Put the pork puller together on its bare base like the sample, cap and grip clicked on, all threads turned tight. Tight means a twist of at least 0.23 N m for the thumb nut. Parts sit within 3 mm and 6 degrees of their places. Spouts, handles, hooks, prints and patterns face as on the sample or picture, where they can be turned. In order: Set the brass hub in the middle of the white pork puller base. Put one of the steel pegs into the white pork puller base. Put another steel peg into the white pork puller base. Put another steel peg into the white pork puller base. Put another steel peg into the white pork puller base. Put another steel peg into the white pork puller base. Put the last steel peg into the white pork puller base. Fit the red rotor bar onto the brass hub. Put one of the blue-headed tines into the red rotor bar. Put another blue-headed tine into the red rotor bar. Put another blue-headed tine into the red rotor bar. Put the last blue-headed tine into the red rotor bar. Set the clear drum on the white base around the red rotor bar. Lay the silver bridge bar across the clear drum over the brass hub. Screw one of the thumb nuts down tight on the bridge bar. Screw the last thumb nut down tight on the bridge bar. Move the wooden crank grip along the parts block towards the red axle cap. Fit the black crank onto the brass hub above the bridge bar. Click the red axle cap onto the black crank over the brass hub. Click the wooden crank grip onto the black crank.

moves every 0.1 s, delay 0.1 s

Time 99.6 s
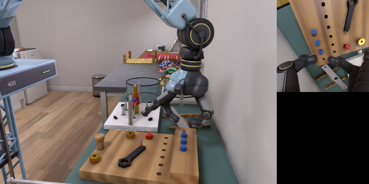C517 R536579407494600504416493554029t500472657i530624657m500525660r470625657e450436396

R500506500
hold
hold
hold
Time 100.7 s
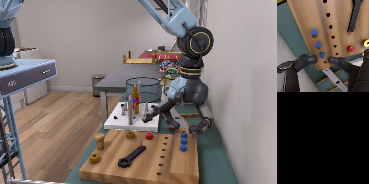C517 R536584407495600503416494554027t500473658i530624657m500524660r470625657e452439396

R499513500t500504500m500495500
R500508500t500503500m500495500
R500503500t500503500m500495500
Rt500503500m500495500
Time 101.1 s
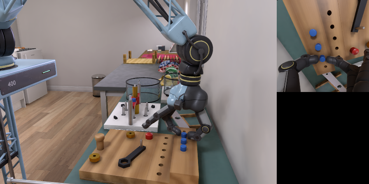C517 R536588406495600503416494554017t500477657i530624657m500518660r470625657e454441395

Rt500503500m500495500
Rt500504501m500499500
Rt500500499m500498499
Rt500501499i500495504m500495497r500497502
Rt500502498i500493506m500492495r500493506
Ri500493506r500492507
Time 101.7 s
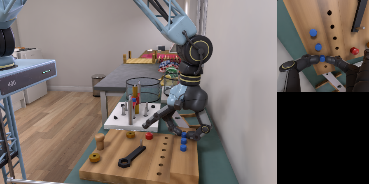C517 R536588406495600503416494554013t500479657i530622659m500515660r470622659e454441395

Rt500504499i500492506m500492497r500492506
R500495500i500492506r500492506
R500487500i500492506m500493498r500492506
R500478500i500492505m500493497r500492505
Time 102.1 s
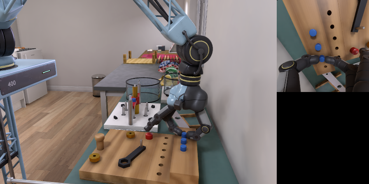C517 R536587407495600503416494554012t500479657i530613666m500514660r470613666e453439395

R500472500t500505498i500492505r500492505
R499470501500499501500i500492505r500496502
R498470504500497501500i500492505r500495503
R493470515500493500500i500493504r500495503
